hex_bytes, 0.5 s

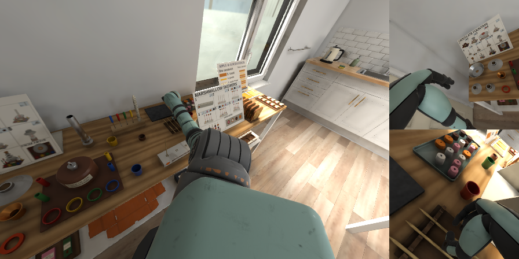R -73 577 680, -31 95 -8, 76 29 59, 6, tips 15 26 91, 15 53 92, 5 36 62. L -396 98 -112, 0 100 0, 95 0 -30, 81, tips 13 10 103, 18 -89 104, 3 -90 105. Base. Head -73 42. Camera 617, 7 69 72, 100 -10 0

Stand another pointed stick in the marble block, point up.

7E684B8F37FD80581CEDE800800800800800800800800800800800800800800800000800800800800800800800800800800800800800800
